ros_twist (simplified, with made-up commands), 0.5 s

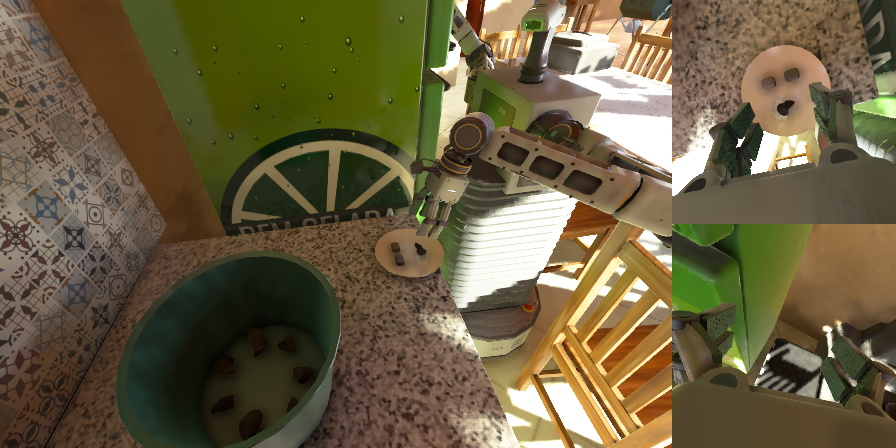R 315 -665 380, 77 17 -61, 24 -97 3, 112. L 446 380 118, 34 -1 -94, -4 -100 -1, 72. Camera 655 942 613, 1 -77 -64, -99 7 -10

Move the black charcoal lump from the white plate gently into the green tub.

right_twist: {linear: {x: 0.000, y: 0.001, z: 0.001}, angular: {x: 0.00, y: 0.00, z: 0.00}}
right_gripper: {position: 0.112}
left_twist: {linear: {x: 0.042, y: 0.002, z: -0.114}, angular: {x: -0.01, y: 0.07, z: 0.04}}
left_gripper: {position: 0.069}
